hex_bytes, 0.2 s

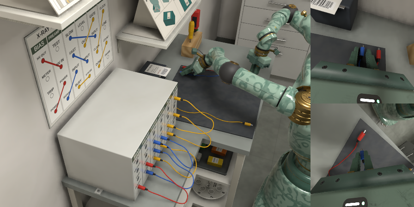R 487 988 1384, -15 99 -9, 49 -1 -87, 12. L 151 1030 1478, -72 63 27, 36 1 93, 23. Base. Camera 1891, 0 65 76, 100 0 0

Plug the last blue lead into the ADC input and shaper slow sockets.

800800800800800800FFF8068018078098067F5F50800800800
